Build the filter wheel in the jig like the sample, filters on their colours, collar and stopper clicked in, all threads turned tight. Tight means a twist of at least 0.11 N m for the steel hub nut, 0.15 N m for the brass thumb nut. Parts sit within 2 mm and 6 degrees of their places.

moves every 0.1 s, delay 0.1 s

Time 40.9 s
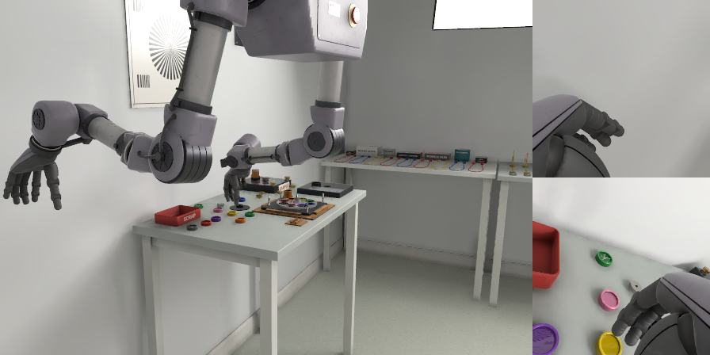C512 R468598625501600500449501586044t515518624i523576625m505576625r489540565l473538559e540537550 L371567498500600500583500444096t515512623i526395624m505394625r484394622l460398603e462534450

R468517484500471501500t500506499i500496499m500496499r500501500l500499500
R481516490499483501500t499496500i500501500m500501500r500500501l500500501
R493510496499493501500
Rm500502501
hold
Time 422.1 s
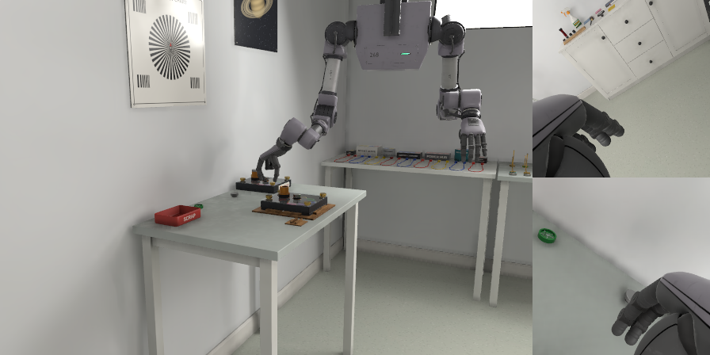C512 R499588679499600501416499555044t515517624i523576625m505577625r489540566l473538559e562530735 L676561635500600500531500595096t515512623i526395624m505393625r484394622l460398603e699523736

R453516540500493500500
R452518541500493500500
R455518539500494500500
R460519535500494501500
R467519528500495501500
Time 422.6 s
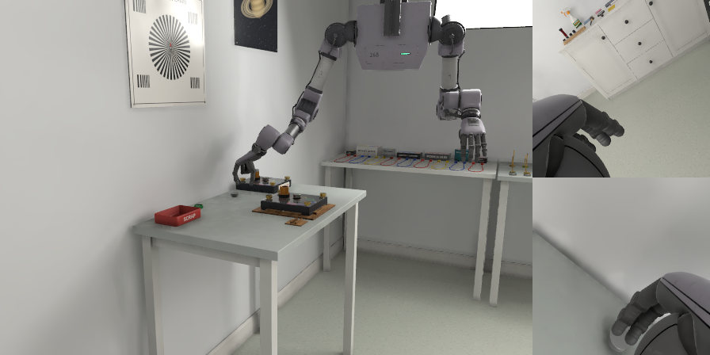C512 R475596700500600501410500544044t515517624i523576625m505577625r489540566l473538559e544523753 L676561635500600500531500595096t515512623i526395624m505393625r484394622l460398603e699523736

R479516518
R490511509500499500500
hold
hold
hold
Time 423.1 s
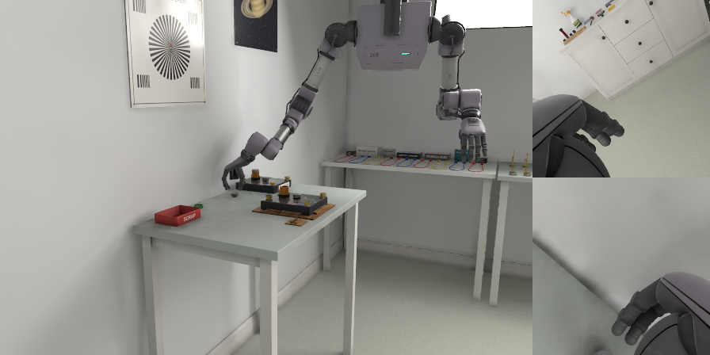C512 R465603709500600501408499539044t515517624i523576625m505577625r489540566l473538559e539520754 L676561635500600500531500595096t515512623i526395624m505393625r484394622l460398603e699523737

hold
hold
hold
R500500499
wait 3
R500502501
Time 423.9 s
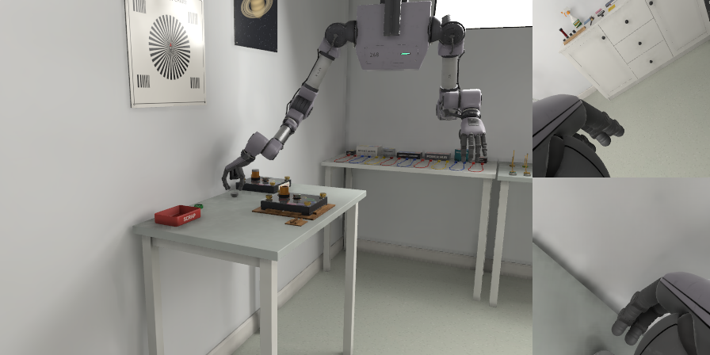C512 R465603709499600501408499539044t515517624i523576625m505577625r489540566l473538559e539521754 L676561635500600500531500595096t515512623i526395624m505393625r484394622l460398603e699523737

R500503501m500499500
R500506500
R500508500
R500509500
R500508500
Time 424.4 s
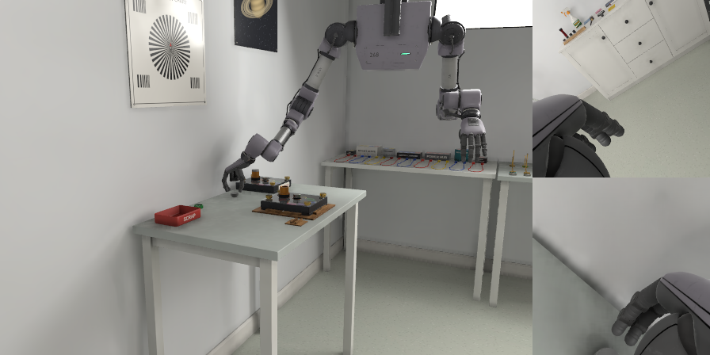C512 R465606709500600501408499540044t515517624i523576625m505576625r489540566l473538559e540521752 L676561635500600500531500595096t515512623i526395624m505393625r484394622l460398603e699523737

R500507500
R500506500
R500504500
hold
hold
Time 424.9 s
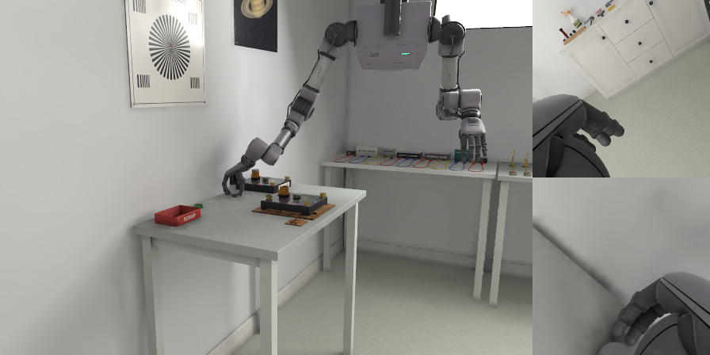C512 R465609709499600501408499540044t515517624i523576625m505576625r489540566l473538559e540522749 L676561635500600500531500595096t515512623i526395624m505393625r484394622l460398603e699523737

hold
Rt500503500i500496500m500496500
Rt500505500i500495500m500495500
Ri500495500m500495500
Rt500504500i500495500m500495500
Rt500504500i499495500m500495500
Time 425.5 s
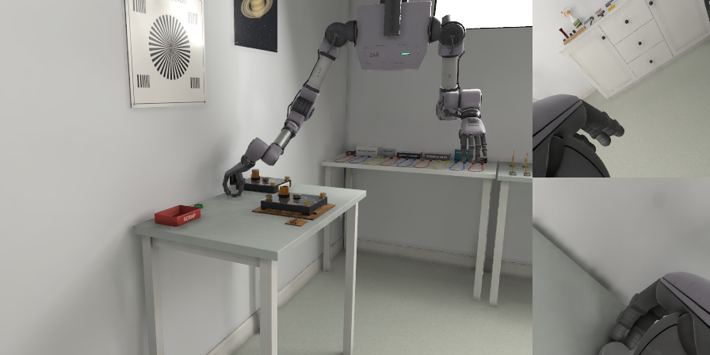C512 R465609709499600501408499539034t515522624i523571625m505571625r489540566l473538559e540522749 L676561635500600500531500595096t515512623i526395624m505393625r484394622l460398603e699523737

Rt500504500i499495500m500495500
Rt500499500i499494500m500500499
Rt500505499i500497499m500497499
Rt501517496i500493498m500492497r500500498l500500498
Rt502527492i499490496m500488496r500500497
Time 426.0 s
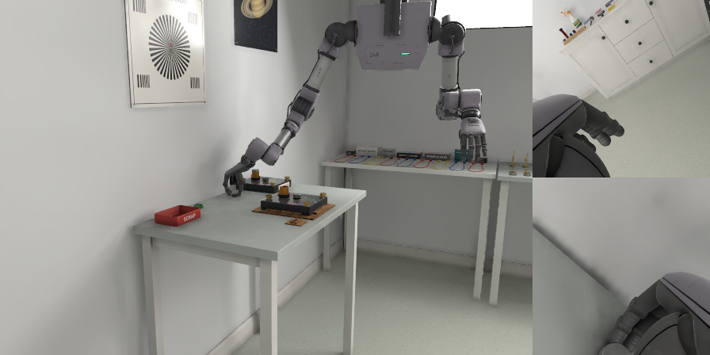C512 R465609709499600501408499539029t515523624i522566625m505567625r489540565l473538559e540522749 L676561635500600500531500595096t515512623i526395624m505393625r484394622l460398603e699523737

R500496500t502521495i499492498m500491497r500500497l500500497
R501491499t502521494i499490497m500490496r500500497
R506483495t503521494m500489496r500500497l500500498
R517474488r500500497l500500498
R529471479t503523493i499489497m500488496r500501497l500500498
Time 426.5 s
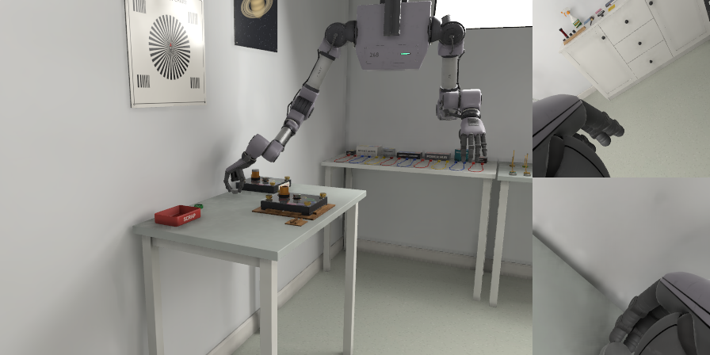C512 R467604708499600501408499540027t515525624i522566625m505567625r489540561l473538555e540521752 L676561635500600500531500595096t515512623i526395624m505393625r484394622l460398603e699523737

R538474473t503526492i499487496m500487495r500501497l500501498
R544477468t503528491i499486496m500485495r500501497l500501498
R547480466r500501498l500501498
R547484466
R548486464
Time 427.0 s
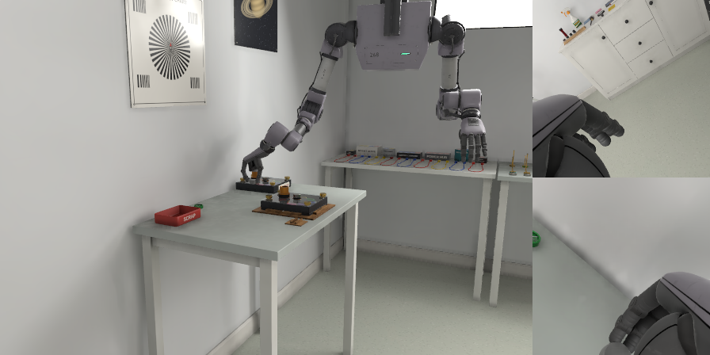C512 R487591693499600501408499539027t515525624i522566625m505567625r488542556l473539552e550525753 L676561635500600500531500595096t515512623i526395624m505393625r484394622l460398603e698523737

R549488464m500486494r500501499l500501499
R549490465
R547492466
R544494467
R538498472
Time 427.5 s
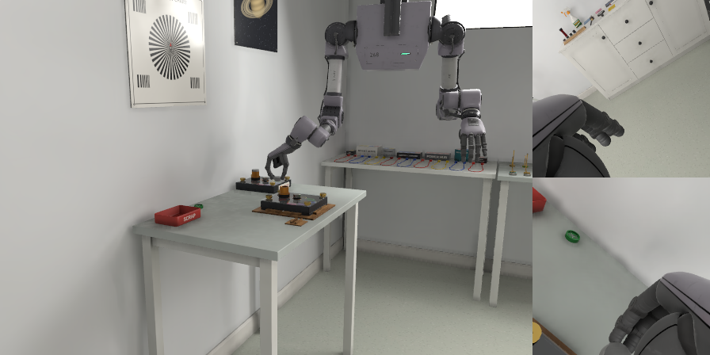C512 R513585674499600501408499540027t515524624i522566625m505567625r488543555l472540551e572531738 L676561635500600500531500595096t515512623i526395624m505393625r484394622l460398603e698523737

R528501480
R517502488
R507503495
hold
hold
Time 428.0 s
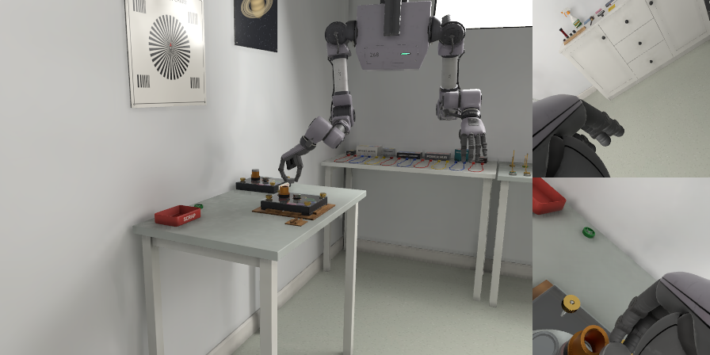C512 R523586666499600501408499540027t515524624i522566625m505567625r488543555l472540551e583530729 L676561635500600500531500595096t515512623i526395624m505393625r484394622l460398603e698523737

hold
R495501498
R491501496
R487501494
R486502494
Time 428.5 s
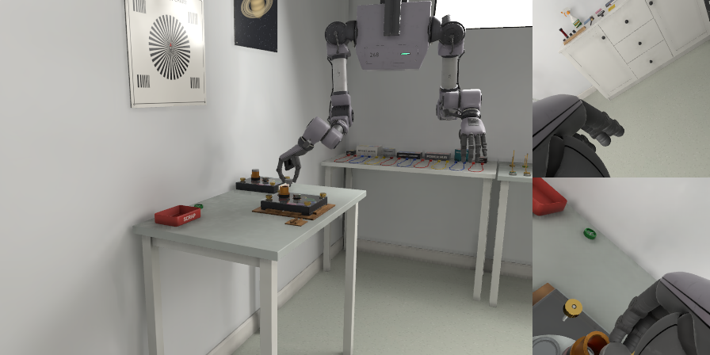C512 R521586665499600501408499540027t515524624i522566625m505567625r488543555l472540551e581530728 L676561635500600500531500595096t515512623i526395624m505393625r484394622l460398603e699523737

R489503495
R493503497
R497504499
R499505500
R500505500
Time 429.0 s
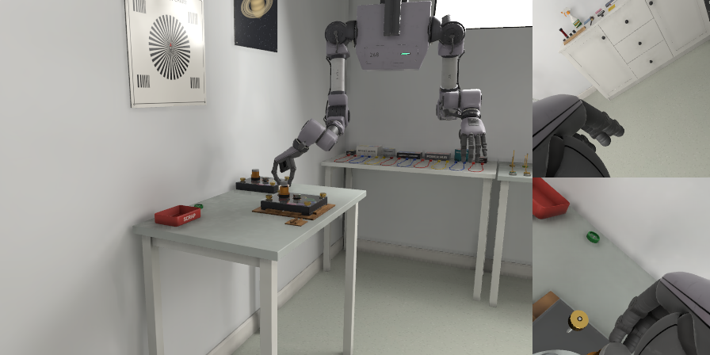C512 R517588663499600501408499539027t515524624i522566625m505567625r488543555l472540551e577530726 L676561635500600500531500595096t515512623i526395624m505393625r484394622l460398603e699523737

R500505500
R500505500
R500504500
hold
hold
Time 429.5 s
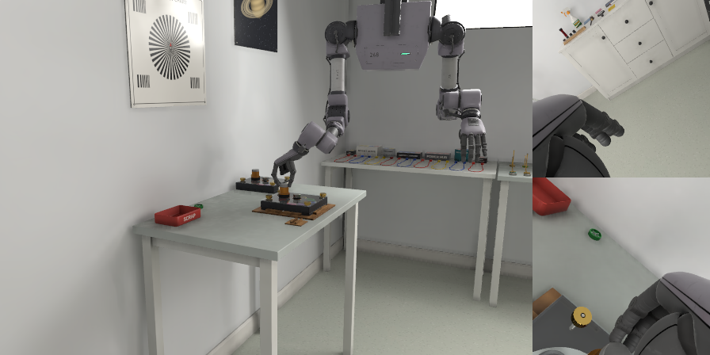C512 R517590663499600501408499539027t515524624i522566625m505567625r488543555l472540551e576530725 L676561635500600500531500595096t515512623i526395624m505393625r484394622l460398603e699523737

R500505500
R500509500
R501511500
R501514501
hold
